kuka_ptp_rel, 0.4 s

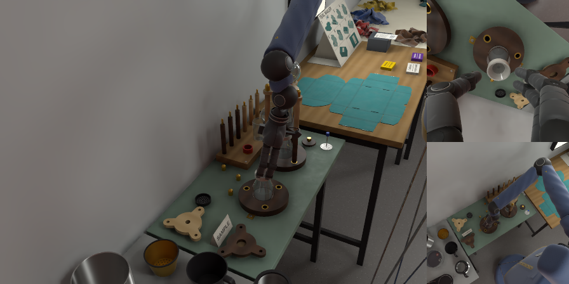R joints 79 23 -114 114 -61 -33 62, 601 8 110, 21 10 -97, -40 92 1, 67, tips 0 -45 177, 15 44 178, -15 44 178. Torso joints 932. Base. Camera 163 998 946, 44 -70 -56, -87 -50 -7

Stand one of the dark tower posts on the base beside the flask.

PTP_REL {A1 -0.01, A2 0.09, A3 0.01, A4 0.13, A5 -0.05, A6 -0.06, A7 0.04}
GRIP(67.5)
